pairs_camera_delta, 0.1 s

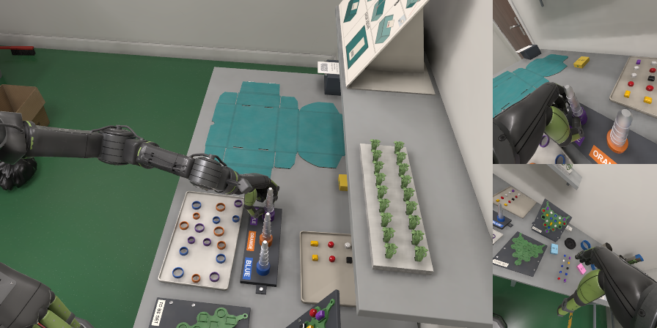R -278 222 601, -1 72 69, 95 22 -21, 96, tips 15 -12 123, 21 106 124, 4 106 125, -13 107 122, -28 104 102. L 54 118 1142, 35 79 50, -66 58 -47, 10, tips 17 -29 107, 18 -64 108, 6 -44 68, -10 -41 61, -21 -40 55. Base. Camera 913, 1 -72 -69

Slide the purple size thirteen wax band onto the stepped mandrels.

R: position x=+0 y=+0 z=+0 | L: position x=+0 y=+6 z=+4 rotation rx=+0.0 ry=+0.0 rz=+0.1 grip=-3 thumb thumb_x=+0 thumb_y=-2 thumb_z=-1 index index_x=+0 index_y=+3 index_z=-1 middle middle_x=+0 middle_y=+0 middle_z=+0 ring ring_x=+0 ring_y=+0 ring_z=+0 little little_x=+0 little_y=+0 little_z=+0 | base forward=+0 left=+0 turn_left=+0.0
